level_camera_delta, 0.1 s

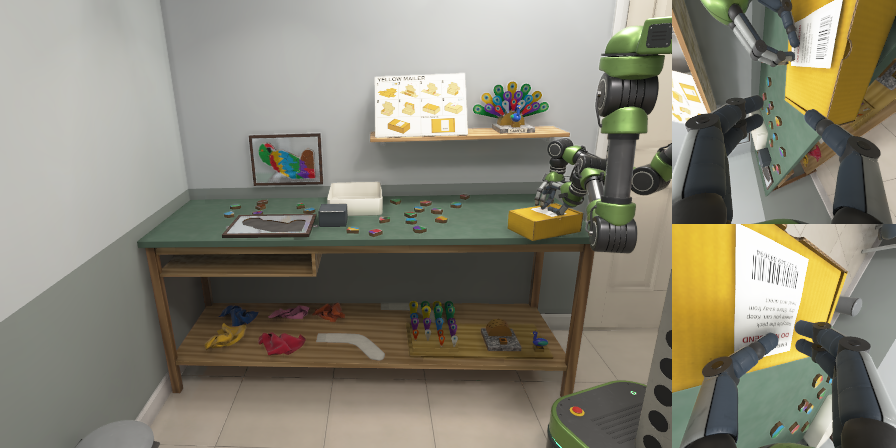R 814 601 1838, -49 80 -35, -61 -60 -51, 18, tips 0 -15 144, 12 20 147, -12 20 147. L 780 539 1702, -24 43 87, 10 91 -41, 46, tips 0 32 146, 12 -31 147, -12 -31 147. Base. Camera 703, -1 33 94, 100 4 0

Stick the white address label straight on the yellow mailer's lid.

R500506499499500500521t500479505i500500500m500500500 L499500500t500500500i500500500m500500500 B500500500
